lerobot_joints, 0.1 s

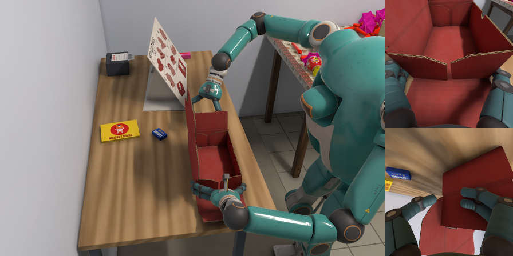R joints 59 75 -57 113 81 -37 -96, 505 -175 99, 41 55 -73, -82 57 -3, 41, tips 0 -30 130, 12 28 130, -12 28 131. L joints 35 26 -7 81 89 -81 9, 488 96 25, 3 -90 -44, -100 2 -10, 126, tips 0 87 138, 12 -86 139, -12 -82 140. Torso joints 467. Base. Camera 674 890 915, -10 -78 -62, -99 13 0
{"right_j1.pos": 58.6, "right_j2.pos": 75.1, "right_j3.pos": -57.2, "right_j4.pos": 113.4, "right_j5.pos": 81.0, "right_j6.pos": -37.2, "right_j7.pos": -95.9, "right_grip.pos": 33, "right_thumb_x.pos": 0.0, "right_thumb_y.pos": -30.3, "right_thumb_z.pos": 130.3, "right_index_x.pos": 11.5, "right_index_y.pos": 27.9, "right_index_z.pos": 130.5, "right_middle_x.pos": -11.5, "right_middle_y.pos": 28.1, "right_middle_z.pos": 130.5, "left_j1.pos": 35.1, "left_j2.pos": 26.0, "left_j3.pos": -7.3, "left_j4.pos": 80.5, "left_j5.pos": 89.4, "left_j6.pos": -81.5, "left_j7.pos": 8.9, "left_grip.pos": 100, "left_thumb_x.pos": 0.0, "left_thumb_y.pos": 86.7, "left_thumb_z.pos": 137.6, "left_index_x.pos": 11.5, "left_index_y.pos": -85.8, "left_index_z.pos": 138.6, "left_middle_x.pos": -11.5, "left_middle_y.pos": -82.3, "left_middle_z.pos": 140.5, "t1.pos": 467.3, "forward.pos": 0.0, "left.pos": 0.0, "turn_left.pos": 0.0}

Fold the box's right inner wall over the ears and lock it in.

{"right_j1.pos": 58.2, "right_j2.pos": 74.1, "right_j3.pos": -56.9, "right_j4.pos": 112.0, "right_j5.pos": 83.4, "right_j6.pos": -37.5, "right_j7.pos": -92.8, "right_grip.pos": 31, "right_thumb_x.pos": 0.0, "right_thumb_y.pos": -33.1, "right_thumb_z.pos": 134.7, "right_index_x.pos": 11.5, "right_index_y.pos": 24.7, "right_index_z.pos": 129.4, "right_middle_x.pos": -11.5, "right_middle_y.pos": 26.1, "right_middle_z.pos": 129.7, "left_j1.pos": 35.3, "left_j2.pos": 26.0, "left_j3.pos": -7.5, "left_j4.pos": 80.0, "left_j5.pos": 89.4, "left_j6.pos": -81.9, "left_j7.pos": 8.9, "left_grip.pos": 100, "left_thumb_x.pos": 0.0, "left_thumb_y.pos": 76.5, "left_thumb_z.pos": 142.7, "left_index_x.pos": 11.5, "left_index_y.pos": -73.2, "left_index_z.pos": 144.5, "left_middle_x.pos": -11.5, "left_middle_y.pos": -74.5, "left_middle_z.pos": 143.8, "t1.pos": 467.1, "forward.pos": 0.1, "left.pos": -0.1, "turn_left.pos": 0.0}
